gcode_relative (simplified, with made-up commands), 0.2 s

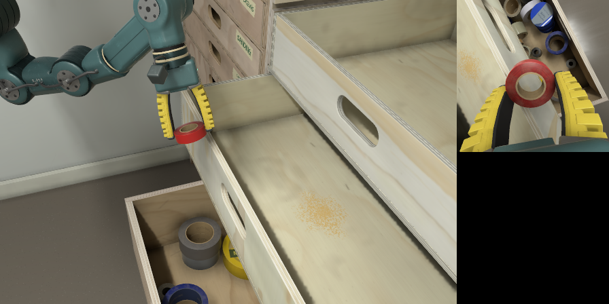R 357 338 551, 36 10 -93, -23 -95 -19, 57. Base. Camera 1034 163 1066, -73 27 -63, 34 94 1

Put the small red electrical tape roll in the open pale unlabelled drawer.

G91 G1 X-5.3 Y43.4 Z9.9 A-3.8 B0.9 C6.4 S47.2
